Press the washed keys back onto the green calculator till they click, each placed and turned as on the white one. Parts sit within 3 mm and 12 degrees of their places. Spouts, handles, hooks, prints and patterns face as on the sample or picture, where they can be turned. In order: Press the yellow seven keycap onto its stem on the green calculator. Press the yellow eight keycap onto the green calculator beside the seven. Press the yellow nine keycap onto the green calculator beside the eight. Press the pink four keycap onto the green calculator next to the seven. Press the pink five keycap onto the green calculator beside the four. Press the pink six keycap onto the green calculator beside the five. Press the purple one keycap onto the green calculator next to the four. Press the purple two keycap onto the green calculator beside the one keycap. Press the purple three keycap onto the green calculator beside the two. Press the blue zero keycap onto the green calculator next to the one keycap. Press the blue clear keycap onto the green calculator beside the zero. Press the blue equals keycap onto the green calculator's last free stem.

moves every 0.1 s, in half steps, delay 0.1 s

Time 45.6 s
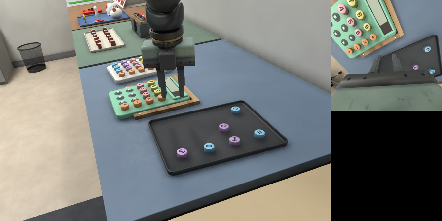C530 R499577399500600508600500494031e466475323

R559500436506466501500
R561502436506466501500
R559506436508468503500
R559514436508468503500
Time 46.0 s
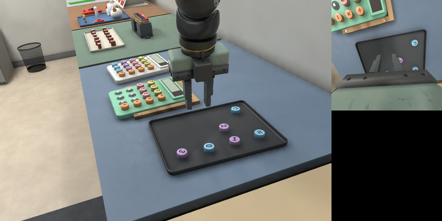C530 R512578384497599514598500520031e477468312

R557522435506468503500
R550526443506470503500
R543526452506476503500
R529518469504484500500
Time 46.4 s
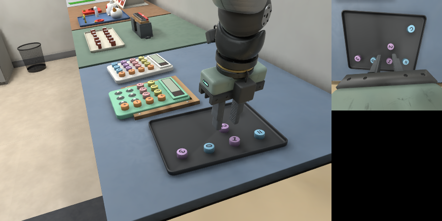C530 R524583370491598517591501542031e490469301

R514508485502492500500
R505504494
R502502498
hold
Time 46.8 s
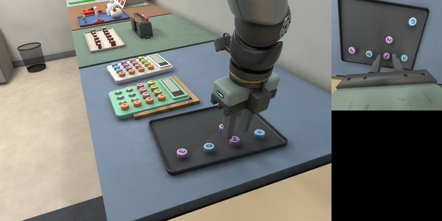C530 R527584367490598518588500547031e495471297

hold
R500516500
R498530500500498500500
R498524500
R500512500
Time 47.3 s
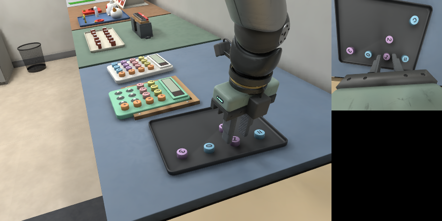C530 R527588367490598518588500548031e496473297

hold
R500502500
R498500500500500500470
hold
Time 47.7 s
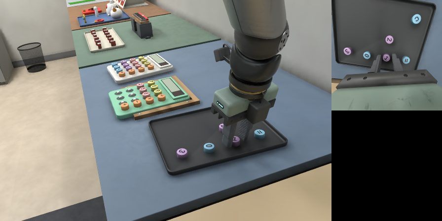C530 R527589367490598518588500548031e496474298

hold
hold
R500496500
R500480500
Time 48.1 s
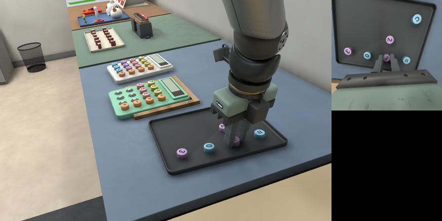C530 R527589367490598518588500548020e496474298

R498462502500502500500
R486450515500506500500
R473448531500512500500
R455464550498520500500
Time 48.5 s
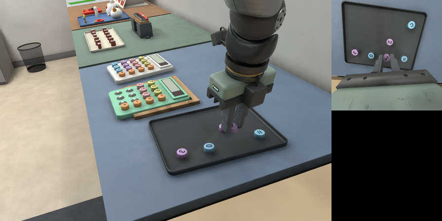C530 R525581370491598519589500545020e493469297

R441482562498526500500
R435494572500528500500
R435498572500530498500
R435502572500530498500
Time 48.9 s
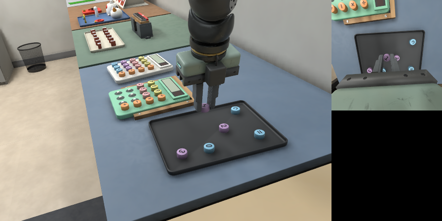C530 R512577384494598519597500526019e483466305

R435502572502530500500
R435500570502530500500
R435500570500528500500
R435500572500528500500
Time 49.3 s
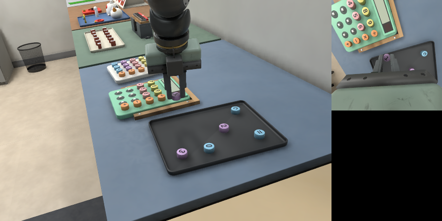C530 R497577400500598520600500503019e471468316

R437502572500530500500
R435502570500530500500
R435504570500528498500
R435510570502528498500
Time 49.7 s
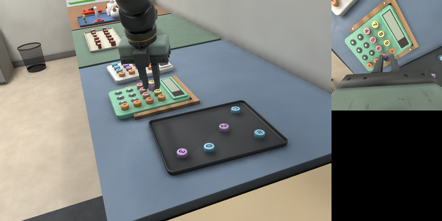C530 R482577416504598520598500480019e458475327

R437516570502530500500
R443516565500526500500
R450516553500522500500
R469512533502514500500
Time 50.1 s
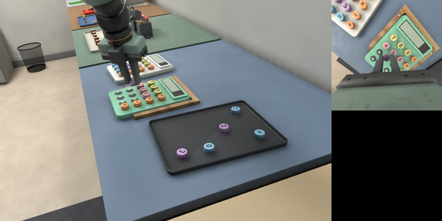C530 R469580430509598518592499461019e446489336

R484506517502506500500
hold
R498502502
hold
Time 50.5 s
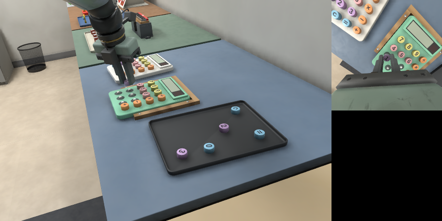C530 R466582434509598519590500456019e443495339

R500500500
R502500500
R502508500500502500500
R502518500
R502518502
